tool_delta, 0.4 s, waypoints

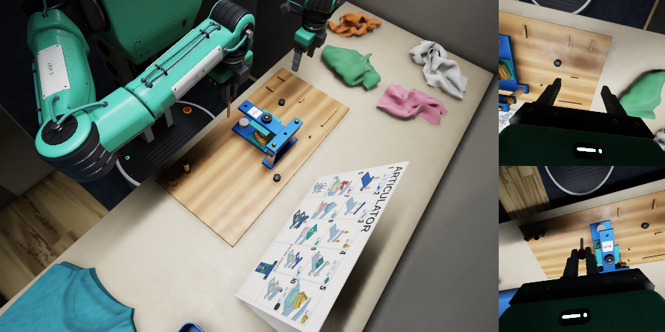R -9 598 548, -1 100 -1, 66 1 75, 14. L 221 660 771, 0 100 0, 62 0 79, 80. Base. Camera 1612, 6 87 49, 100 -7 0

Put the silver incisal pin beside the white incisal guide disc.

R497566495499499496486 L500501500 B500500500
